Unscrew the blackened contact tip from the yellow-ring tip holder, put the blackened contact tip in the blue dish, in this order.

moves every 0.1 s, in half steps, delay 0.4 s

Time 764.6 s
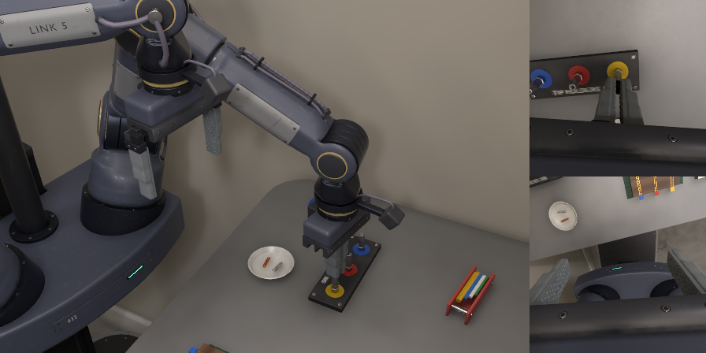C537 R468625415500600500437500422110e390571409 L521684425500600500435500424004e457586450

hold
hold
L497498500500500500510
L497498500500500500508
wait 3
L499498501500518500500
L499496501500548500500
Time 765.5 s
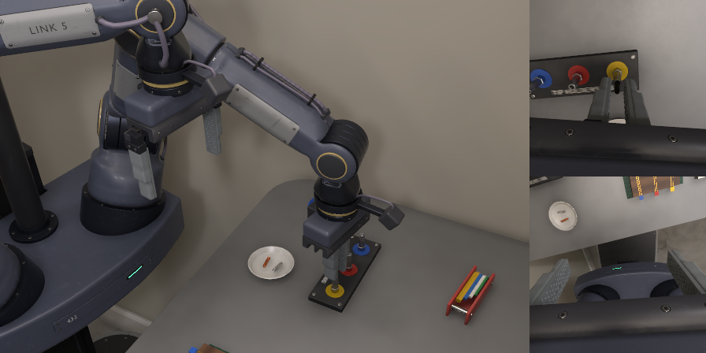C537 R468625414500600500437500422110e390571409 L520684425500600500435500424014e457586450

L499496501500578500500
L499498501500596500500
L499500501500606500500
L500498500500612500500
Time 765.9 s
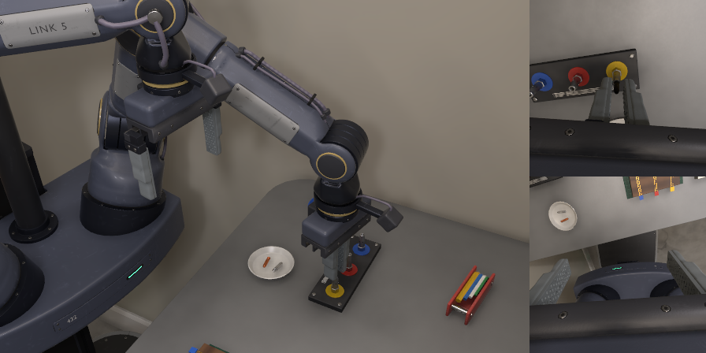C537 R468625414500600500437500422110e390571409 L520684425500600500423500436012e458585452

L499498501500612500500
L499498501500612500500
L499500501499612501500
L497500500499614501500
